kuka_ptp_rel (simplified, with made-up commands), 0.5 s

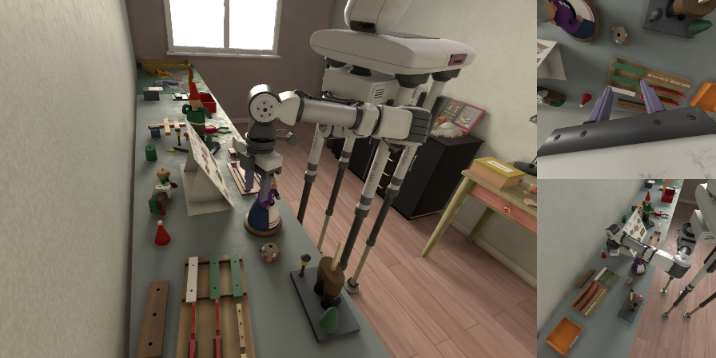R joints -70 111 80 101 -112 -95 -35, 702 133 318, 0 0 -100, -2 100 0, 48. Torso joints 684. Base. Camera 1049 553 716, -56 -62 -55, -78 62 9

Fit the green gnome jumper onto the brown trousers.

PTP_REL {A1 14.25, A2 0.36, A3 1.44, A4 -4.45, A5 0.66, A6 -0.42, A7 -22.83}
GRIP(56.9)
SET_torso({t1 -1.3})
